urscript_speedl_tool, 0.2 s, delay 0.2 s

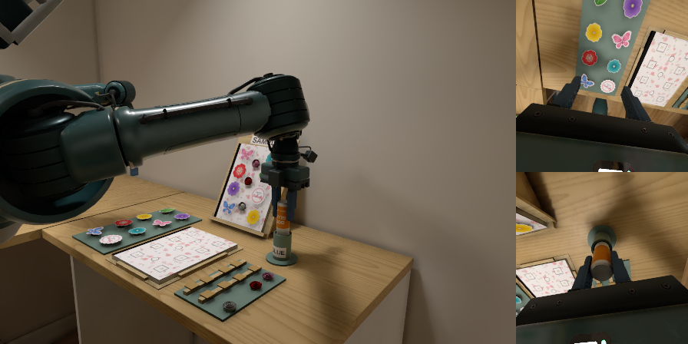R 67 305 866, 0 100 1, 78 0 -63, 30. L -363 237 1021, 0 100 0, 77 0 -63, 72. Base. Camera 419, 0 23 97, 100 -2 0

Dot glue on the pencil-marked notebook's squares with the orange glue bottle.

speedl(in_tool([0.000, 0.000, 0.000, 0.00, 0.00, 0.00]), a=5) # right
rq_move(196) # right
speedl(in_tool([0.000, 0.000, 0.000, 0.00, 0.00, 0.00]), a=5) # left
rq_move(88) # left
set_base([0.000, 0.000, 0.00])
